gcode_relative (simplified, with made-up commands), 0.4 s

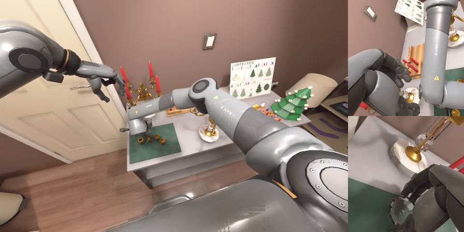R 578 41 45, 2 0 -100, 94 -33 2, 50, tips 16 10 124, 26 76 124, 6 77 125, -13 41 57. L 509 102 410, 2 -1 -100, -48 88 -1, 39, tips 17 -19 124, 26 -75 125, 6 -75 125, -13 -40 67. Base. Head -16 50. Camera 125 -21 689, 62 -18 -77, -27 -96 0

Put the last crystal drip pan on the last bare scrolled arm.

T1 G91 G1 X0.4 Y-21.7 Z25.9 A0.2 B0.1 C-15.7 S34.9
T2 G91 G1 X0.0 Y0.0 Z0.0 A0.0 B0.0 C0.0 S39.5
